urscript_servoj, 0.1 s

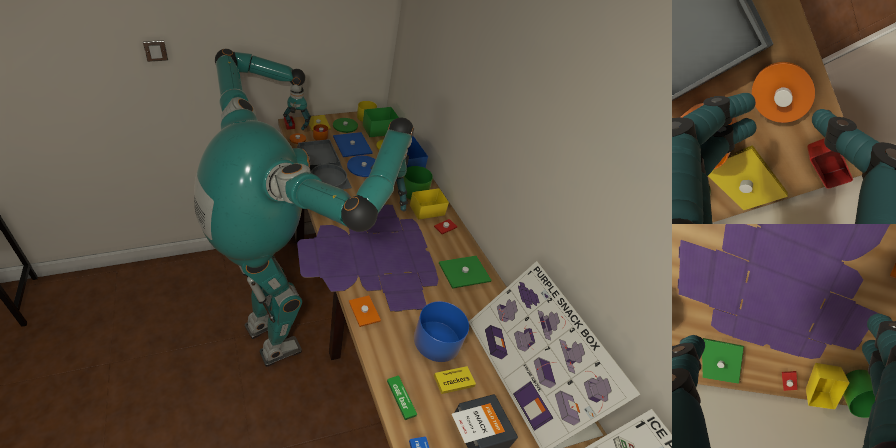R joints 105 109 -66 120 120 -106 -50, 301 -378 302, 0 0 -100, 0 100 0, 126, tips 0 -75 146, 12 74 147, -12 74 147. L joints 67 101 -66 115 98 -76 -13, 370 423 87, 0 0 -100, -71 70 0, 45, tips 0 32 145, 12 -31 146, -12 -31 146. Torso joints 477. Base. Camera -465 -1242 1241, 40 60 -69, 86 -50 5
servoj([1.8411, 1.8995, -1.1488, 2.0896, 2.1015, -1.8443, -0.8737]) # right
rq_move(0) # right
set_thumb([0.000, -0.075, 0.146]) # right
set_index([0.012, 0.074, 0.147]) # right
set_middle([-0.012, 0.074, 0.147]) # right
servoj([1.1768, 1.7594, -1.1467, 2.0023, 1.7126, -1.3212, -0.2327]) # left
rq_move(164) # left
set_thumb([0.000, 0.032, 0.145]) # left
set_index([0.012, -0.031, 0.146]) # left
set_middle([-0.012, -0.031, 0.146]) # left
set_torso([0.477])
set_base([0.000, 0.000, 0.0000])

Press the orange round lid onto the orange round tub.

servoj([1.8414, 1.8983, -1.1488, 2.0892, 2.1013, -1.8444, -0.8730]) # right
servoj([1.1607, 1.7490, -1.1547, 1.9929, 1.6984, -1.3022, -0.2361]) # left
rq_move(173) # left
set_thumb([0.000, 0.029, 0.145]) # left
set_index([0.012, -0.027, 0.146]) # left
set_middle([-0.012, -0.027, 0.146]) # left
set_base([0.000, 0.000, -0.0001])
